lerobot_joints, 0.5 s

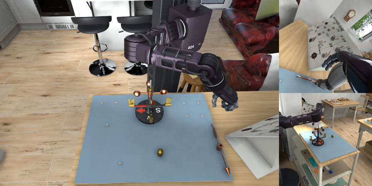R joints 124 62 -114 99 110 -56 -10, 513 -230 196, 2 -1 -100, 74 67 1, 31, tips 13 17 105, 20 61 105, 6 61 105, -8 33 56, -18 33 50. Torso joints 648. Base. Camera 712 -691 721, -58 32 -74, 50 87 -1
{"j1.pos": 123.6, "j2.pos": 62.5, "j3.pos": -114.2, "j4.pos": 99.4, "j5.pos": 110.4, "j6.pos": -56.4, "j7.pos": -9.5, "grip.pos": 39, "thumb_x.pos": 12.5, "thumb_y.pos": 17.1, "thumb_z.pos": 104.5, "index_x.pos": 20.2, "index_y.pos": 61.1, "index_z.pos": 105.2, "middle_x.pos": 5.7, "middle_y.pos": 61.3, "middle_z.pos": 105.2, "ring_x.pos": -7.9, "ring_y.pos": 33.4, "ring_z.pos": 55.9, "little_x.pos": -17.9, "little_y.pos": 33.2, "little_z.pos": 50.1, "t1.pos": 647.8, "forward.pos": 0.0, "left.pos": 0.0, "turn_left.pos": 0.0}

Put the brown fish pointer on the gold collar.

{"j1.pos": 98.9, "j2.pos": 45.2, "j3.pos": -105.8, "j4.pos": 56.9, "j5.pos": 135.4, "j6.pos": -71.4, "j7.pos": -72.0, "grip.pos": 40, "thumb_x.pos": 12.6, "thumb_y.pos": 16.6, "thumb_z.pos": 104.9, "index_x.pos": 20.2, "index_y.pos": 61.1, "index_z.pos": 105.2, "middle_x.pos": 5.7, "middle_y.pos": 61.2, "middle_z.pos": 105.2, "ring_x.pos": -7.9, "ring_y.pos": 33.3, "ring_z.pos": 55.8, "little_x.pos": -17.8, "little_y.pos": 33.3, "little_z.pos": 50.1, "t1.pos": 647.3, "forward.pos": 0.0, "left.pos": 0.0, "turn_left.pos": 0.0}
